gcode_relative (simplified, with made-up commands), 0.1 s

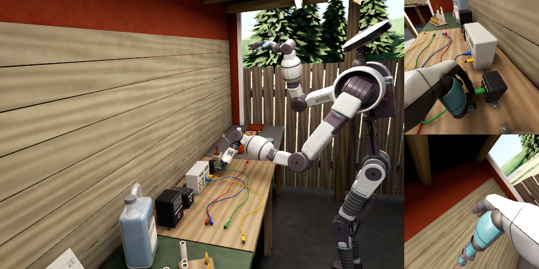R 745 -80 1611, 80 56 -20, 60 -76 25, 119, tips 21 -14 152, 30 130 154, 6 130 155. L 770 373 836, 46 3 -89, 34 -93 14, 0, tips 24 -46 134, 29 -66 137, 9 -56 78. Base. Camera -206 1795 1599, 59 -76 -28, -80 -60 -7

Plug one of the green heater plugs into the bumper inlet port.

T2 G91 G1 X-0.5 Y-0.2 Z0.6
T2 M100 (thumb) -0.1 1.9 0.9
T2 M100 (index) -0.6 -1.0 0.8
